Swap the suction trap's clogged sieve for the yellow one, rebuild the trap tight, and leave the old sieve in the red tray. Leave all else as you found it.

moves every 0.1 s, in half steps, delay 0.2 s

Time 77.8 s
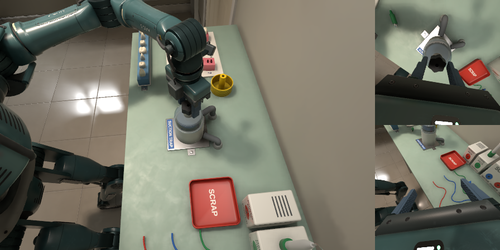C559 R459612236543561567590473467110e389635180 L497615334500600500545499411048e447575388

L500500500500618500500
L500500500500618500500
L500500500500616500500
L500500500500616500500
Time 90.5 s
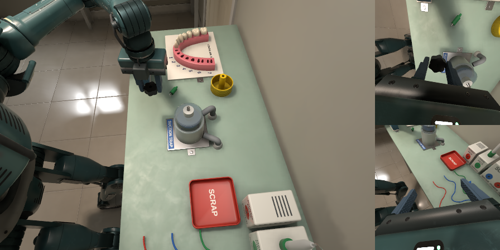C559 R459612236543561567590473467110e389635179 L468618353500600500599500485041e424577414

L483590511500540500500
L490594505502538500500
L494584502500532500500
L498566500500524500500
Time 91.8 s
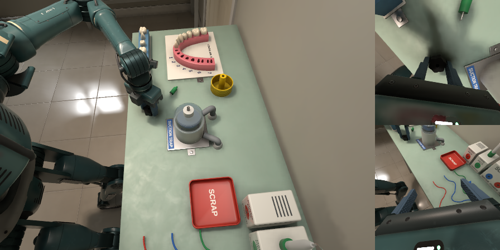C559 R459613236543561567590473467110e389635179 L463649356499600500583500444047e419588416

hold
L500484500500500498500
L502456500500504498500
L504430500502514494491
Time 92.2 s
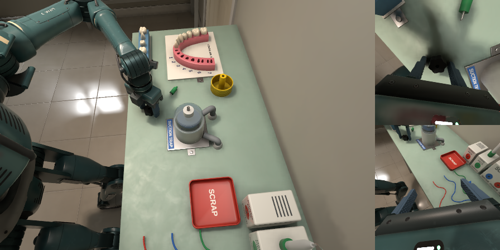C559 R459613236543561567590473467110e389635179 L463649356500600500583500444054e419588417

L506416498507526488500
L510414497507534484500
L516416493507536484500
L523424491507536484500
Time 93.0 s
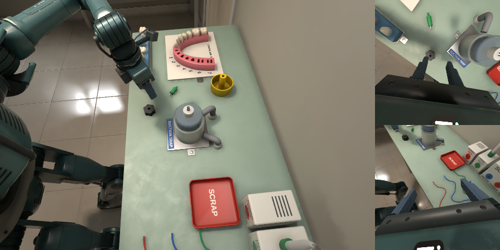C559 R459612236543561567590473467110e389635179 L469618353520598505551494414045e422577415

L546460473507538484500e523480481
L552468467507536484500e527488480
L556474465507536482500e530492476
L561480460507536482500
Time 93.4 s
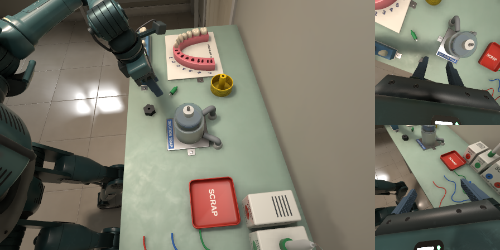C559 R459612236543561567590473467110e389635179 L478609348532595503526494404045e427573411

L565488458507536484500
L567500456507536484500
L563514458507536484500
L548534465505528486500
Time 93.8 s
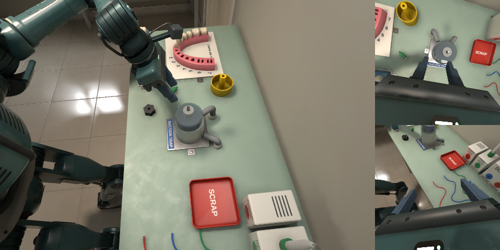C559 R459613236543561567590473467110e389635179 L492607339543590498500498400045e434572405

L529554480
L513558491
L504546498
L500526500
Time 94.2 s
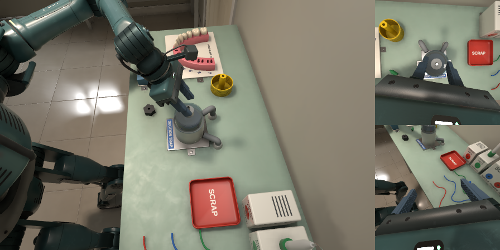C559 R459613236543561567590473467110e389635179 L499616334547588494487500401045e437578402

L500512500
hold
L500500500
L498500502500500500460
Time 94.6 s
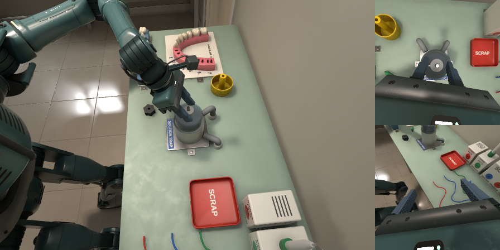C559 R459612236543561567590473467110e389635179 L499620334548588494487500401045e437579402

L498500500500500500460
L500500500500500500460
L500500500500500500467
hold
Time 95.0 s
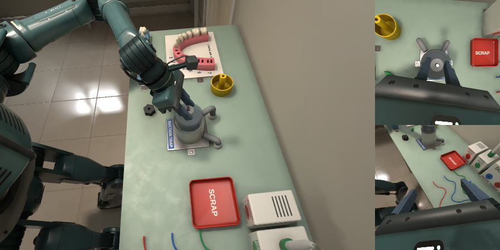C559 R459612236543561567590473467110e389635179 L499620334548588494487500401029e437579403

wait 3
L500478500
L500456500
L502436500
L502430500
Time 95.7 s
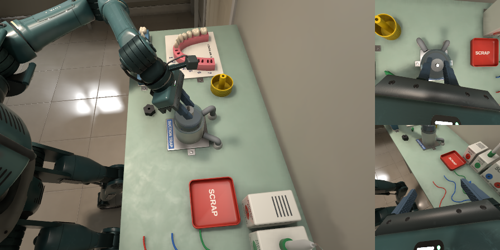C559 R459612236543561567590473467110e389635179 L499615334548588494487500401028e437578402

L502424500
L496428494e503460490
L480442469500506500500
L459462441500512500500
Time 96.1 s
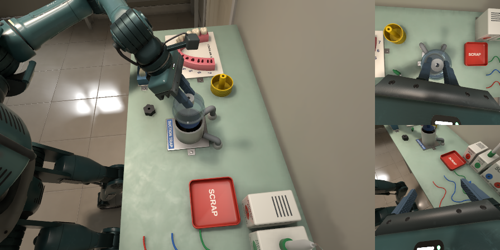C559 R459613236543561567590473467110e389635179 L499602334548588494487500401028e438571401

L447484423500514500500
L441502416500514500500
L441520414500516500500
L443536420500518500500
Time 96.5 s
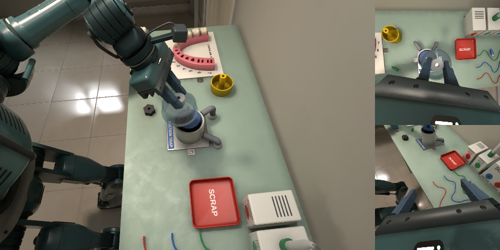C559 R459612236543561567590473467110e389635179 L490596322547588490479500402028e442566394

L450558431500518502500
L459576441498518502500
L471590456498516500500e515538485
L480598471500516500500
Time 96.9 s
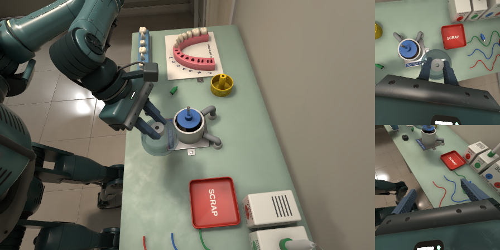C559 R459612236543561567590473467110e389635179 L479605306545588485468501405028e447570387

L487602483500514500500
L493598492500514500500
L496580498500510500500
L498558500500506500500
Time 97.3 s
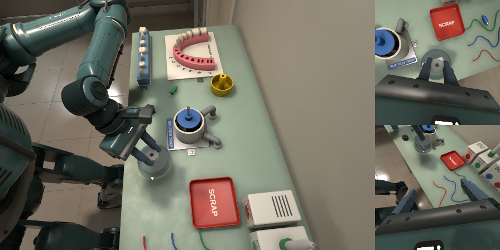C559 R459613236543561567590473467110e389635179 L476625300543588480458500409028e449581386

L500538500
L500524500
L500512500
hold
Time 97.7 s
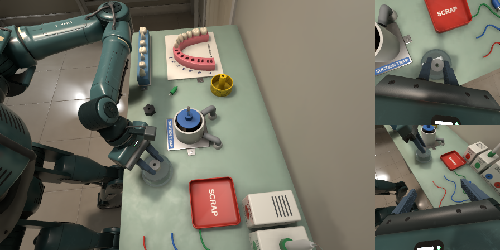C559 R459612236543561567590473467110e389635179 L475637300543588479454500411028e448587387

hold
L500504500500500500514
hold
hold
L500498500
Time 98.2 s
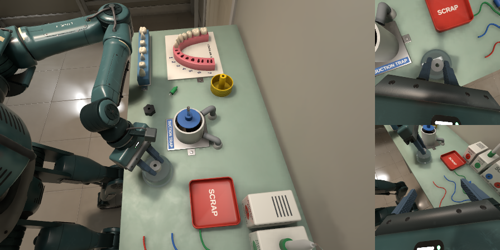C559 R459613236543561567590473467110e389635179 L475638300543588479454501411041e448587387

L500482500
L502452502500498500500
Re500498500 L506422506500492500495e500452502
L511404517500484500500e498438506
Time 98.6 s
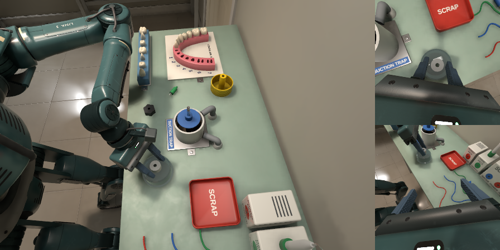C559 R459613236543561567590473467110e389635179 L476634300543588479455500411042e448585387

L524400534500478500500
L539408554500476500500
L552428573500476500500
L559450586500478500500
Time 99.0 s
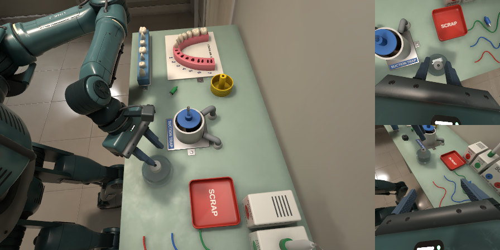C559 R459613236543561567590473467110e389635179 L480614307546588484467500406037e446573390

L565472592500480498500
L566488596500482498500
L559516586500484500500
L542550563500488500500
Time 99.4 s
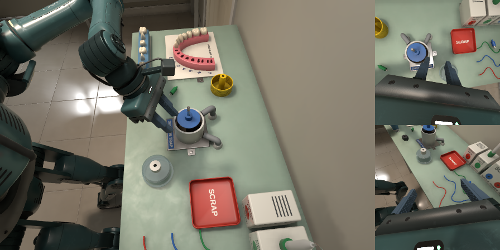C559 R459612236543561567590473467110e389635179 L491607323548587490480500402037e439572399

L524572536
L509576515
L502562502
L500546498e500514500
